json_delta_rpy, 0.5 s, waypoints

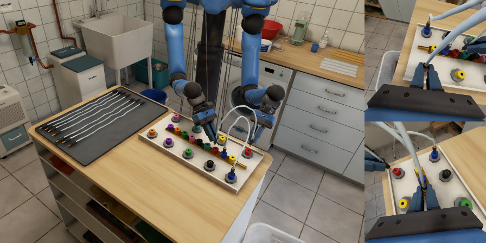R 667 100 93, 45 54 -71, 77 -64 0, 12. L 638 266 94, 63 -31 -71, -44 -90 0, 13. Base. Camera 1554 90 820, -79 -12 -60, -18 98 5

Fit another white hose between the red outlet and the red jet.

{"right": {"position": {"x": 5.3, "y": 5.8, "z": -21.0}, "rotation": {"roll": 0.1, "pitch": -0.2, "yaw": -0.1}, "grip": 0.00}, "left": {"position": {"x": 7.2, "y": -3.3, "z": -22.0}, "rotation": {"roll": 0.0, "pitch": 0.3, "yaw": -0.3}, "grip": 0.00}, "base": {"forward": 0.1, "left": 0.0, "turn_left": 0.0}}
